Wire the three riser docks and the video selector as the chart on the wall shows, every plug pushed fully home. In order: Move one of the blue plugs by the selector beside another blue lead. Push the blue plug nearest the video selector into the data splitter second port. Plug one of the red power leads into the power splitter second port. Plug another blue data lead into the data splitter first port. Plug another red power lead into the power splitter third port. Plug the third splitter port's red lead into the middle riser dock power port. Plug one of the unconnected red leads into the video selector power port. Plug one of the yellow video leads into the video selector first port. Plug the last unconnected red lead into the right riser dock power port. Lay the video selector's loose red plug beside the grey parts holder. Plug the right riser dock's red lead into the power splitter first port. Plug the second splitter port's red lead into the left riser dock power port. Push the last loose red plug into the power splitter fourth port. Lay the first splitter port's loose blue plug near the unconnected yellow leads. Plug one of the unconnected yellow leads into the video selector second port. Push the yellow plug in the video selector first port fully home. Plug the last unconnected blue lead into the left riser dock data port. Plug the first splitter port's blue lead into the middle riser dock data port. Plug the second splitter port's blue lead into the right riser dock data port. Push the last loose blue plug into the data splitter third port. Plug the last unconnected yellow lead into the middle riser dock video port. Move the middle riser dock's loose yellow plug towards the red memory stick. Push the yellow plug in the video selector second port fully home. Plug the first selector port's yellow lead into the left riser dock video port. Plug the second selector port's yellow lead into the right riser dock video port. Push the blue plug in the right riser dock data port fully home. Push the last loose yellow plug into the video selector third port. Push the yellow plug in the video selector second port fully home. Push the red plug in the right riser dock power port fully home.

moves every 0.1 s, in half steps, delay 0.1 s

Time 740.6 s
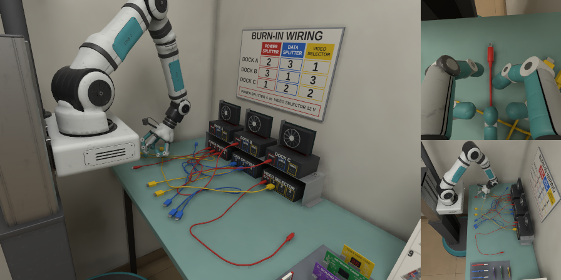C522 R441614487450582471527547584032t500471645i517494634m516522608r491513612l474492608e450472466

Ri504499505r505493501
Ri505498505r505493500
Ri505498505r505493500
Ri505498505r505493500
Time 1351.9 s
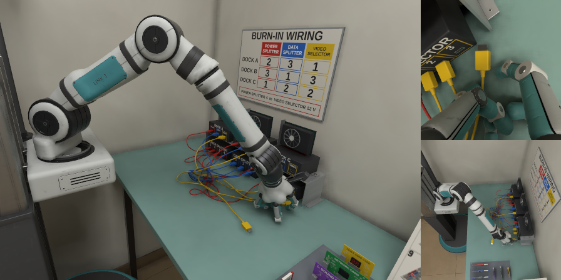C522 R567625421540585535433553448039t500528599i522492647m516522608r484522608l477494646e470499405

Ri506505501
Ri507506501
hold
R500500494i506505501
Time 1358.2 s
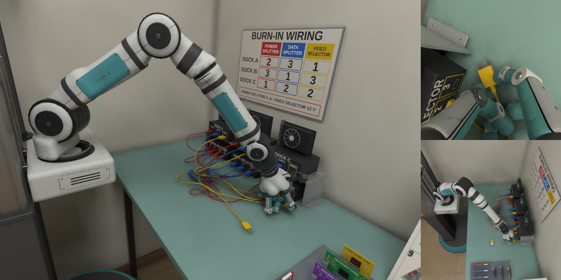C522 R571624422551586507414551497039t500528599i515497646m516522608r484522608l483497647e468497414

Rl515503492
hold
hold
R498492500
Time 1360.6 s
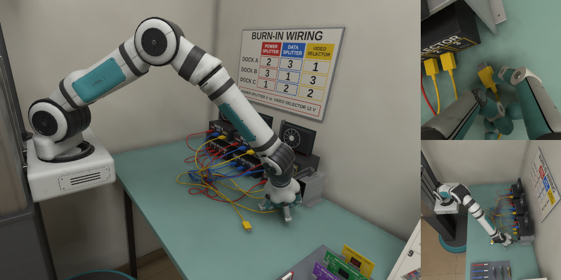C522 R568621421534585540444553436039t500528600i515496646m516522608r484522608l483499646e470500405

R498502528500514500500
R499500514
R498498504500502500500
hold
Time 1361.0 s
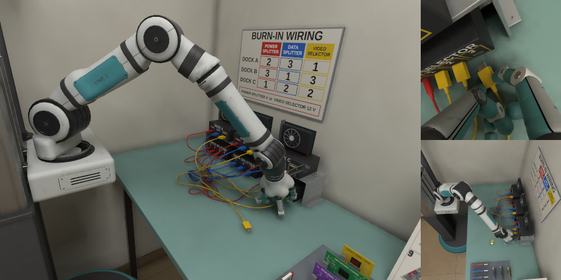C522 R568622426537585537439553441039t500528599i515496646m516522608r484522608l483499646e470499407

hold
R502496500504506504500
R504494502509510507500
R504494504511512509500
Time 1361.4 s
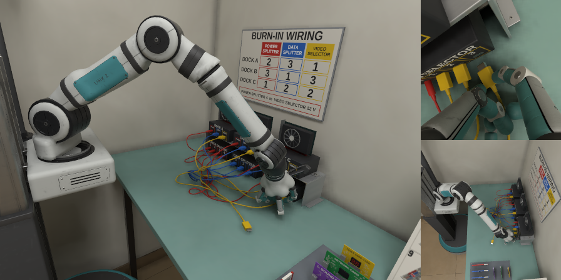C522 R569621426537585539435553445039t500528600i515496646m516522608r484522608l483499646e470500407

R502496504511512509500
R502496502509512509500
R502494502509510509500
R504496504506506506500
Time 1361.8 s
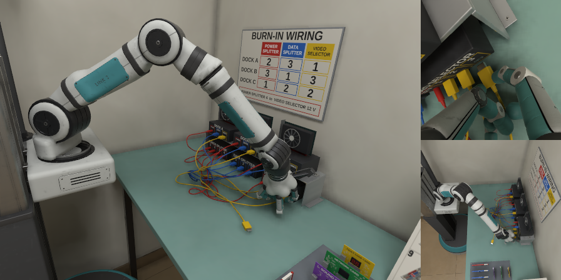C522 R570621427534584542427552455039t500528599i515496646m516522608r484522608l483499646e471501406

R506498506
hold
hold
hold
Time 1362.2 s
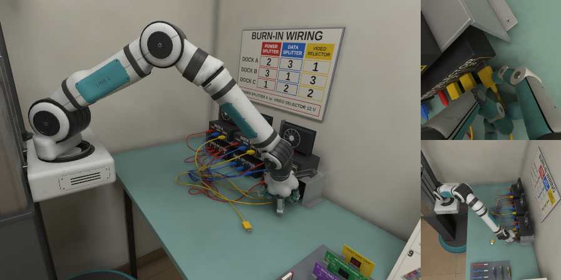C522 R571621428534584542426552456039t500528600i515496646m516522608r484522608l483499646e472502407

R498496500
R500498502
R502498502
R500498502
R500498502
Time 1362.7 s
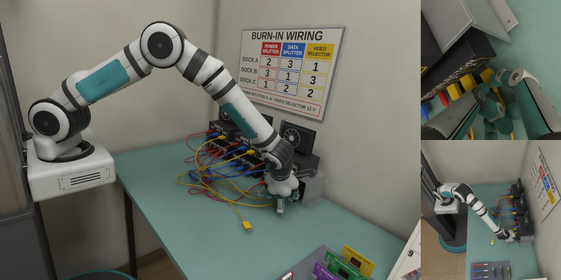C522 R571621428534584542426552456039t500528599i505497641m516522608r484522608l493499642e472502407

hold
hold
hold
hold
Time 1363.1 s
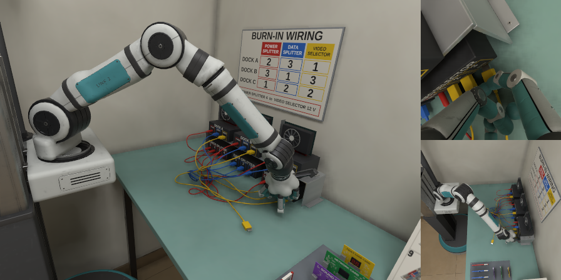C522 R572621428534584542426552456039t500528600i505497641m516522608r484522608l493499642e472503407

R500498502
R502498502
R502498502
hold
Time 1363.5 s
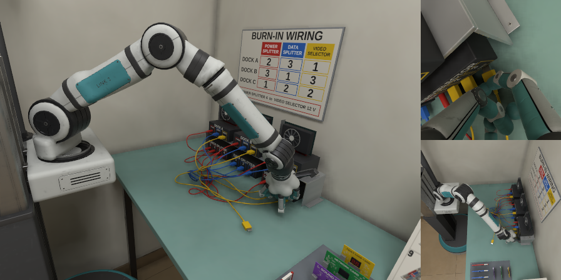C522 R572621429534584542426552456039t500528599i505497641m516522608r484522608l493499642e473503407

hold
hold
R494496494492500495500
R489496487483500491500
R487496485481500489500
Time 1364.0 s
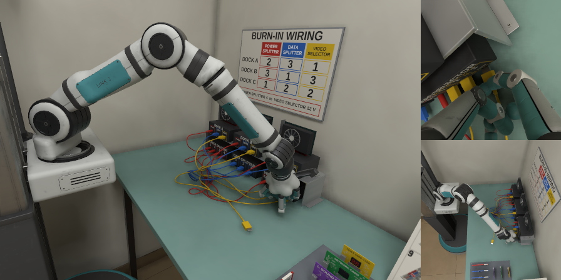C522 R572621428536585539428551454039t500528600i505497641m516522608r484522608l493499642e471501408

R489498487481498489500
R493498491
R498498496496500498500
R498498498
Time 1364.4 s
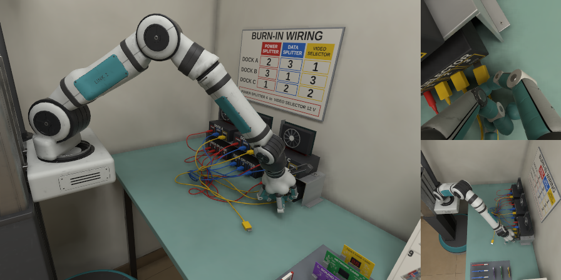C522 R570621425540586530431550448039t500528599i505497641m516522608r484522608l493499642e469498409

hold
Ri508498505l491496505
Ri513497504l487494505
Ri513497504l487495504
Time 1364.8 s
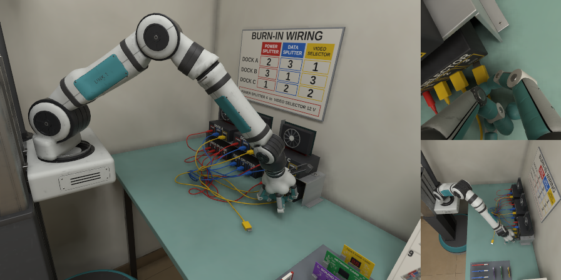C522 R570621425540587530431550448039t500528600i511496644m516522608r484522608l487496645e469498409

Ri512497503l492497502
R498498500
hold
Ri502499500
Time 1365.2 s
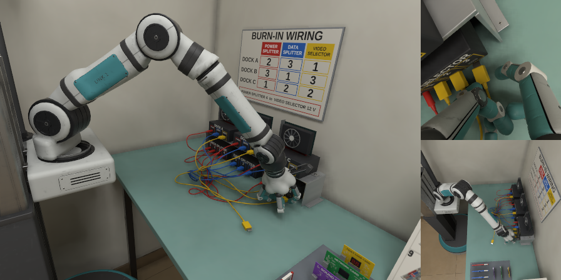C522 R570621425540587530431550448039t500528599i523493647m516522608r484522608l479493647e469498409

hold
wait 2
R488500499
R478504500
R482510499
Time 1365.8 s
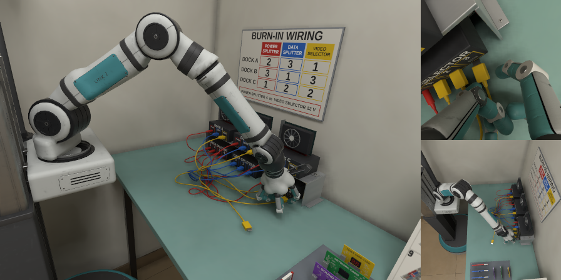C522 R568622425540587530431550448039t500528600i523492646m516522608r484522608l479493647e469497409

R494512500
R498514500
R498510498
R501504492
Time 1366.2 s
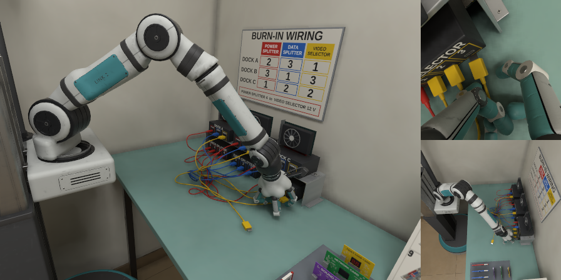C522 R567625425540587530431550448039t500528599i523492646m516522608r484522608l479493647e470499409

R505498488
R509498483l499500499
R509498483
R505498490l500501499
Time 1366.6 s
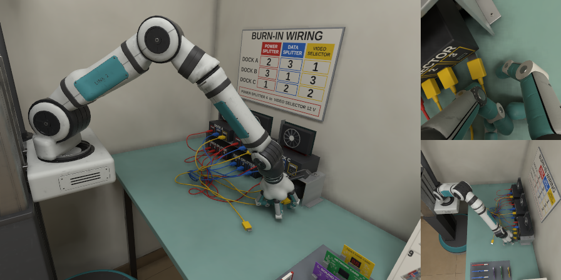C522 R569625422540587530431550448039t500528600i523492646m516522608r484522608l478493646e470500407

hold
Rl501500500
hold
R498498500500502500500
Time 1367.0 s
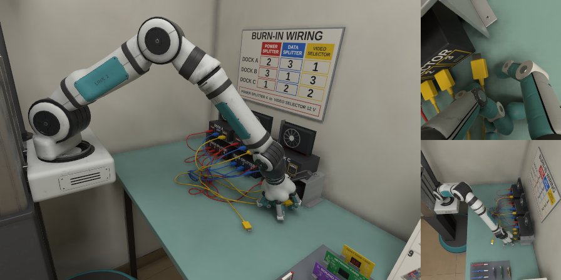C522 R570625421540587530431550448039t500528600i523492646m516522608r484522608l479493646e471500407

R496496506500510500500
R493496513500518500500
R491494515500522498500
R493494513500522498500
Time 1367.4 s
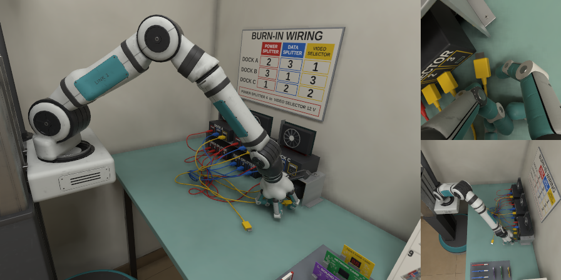C522 R569624423544586525425550457039t500528599i523492646m516522608r484522608l479493646e469498410

R495496508500514500500
hold
hold
hold
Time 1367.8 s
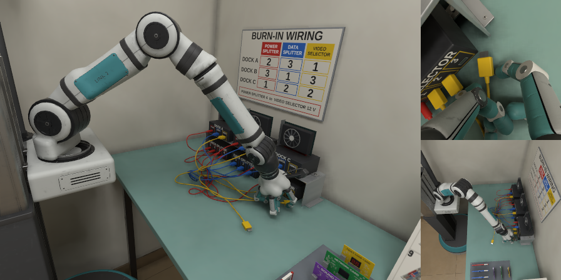C522 R569624424545586522423550461039t500528599i523492646m516522608r484522608l479493646e469497411

Rl502501501
hold
hold
hold
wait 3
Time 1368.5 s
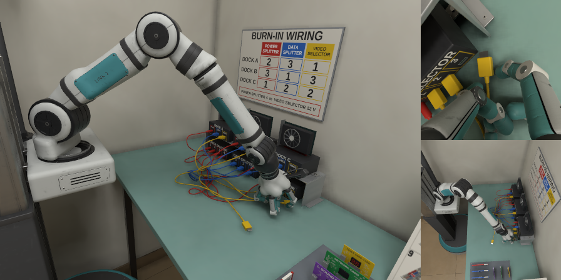C522 R569624424545586523423550461039t500528600i523492646m516522608r484522608l481494647e469497411

hold
hold
R500498502500510500500
R502498506500520500500
R503498508500522500500
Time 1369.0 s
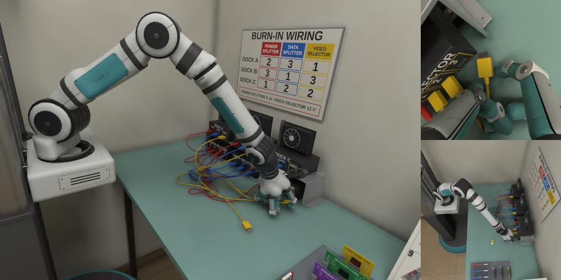C522 R569624425546587519420550467039t500528599i523492646m516522608r484522608l481494647e468497412

R503498508500522500500
R504498506500522500500
R504500504500520500500l499499500
R506500504500520500500l498499500
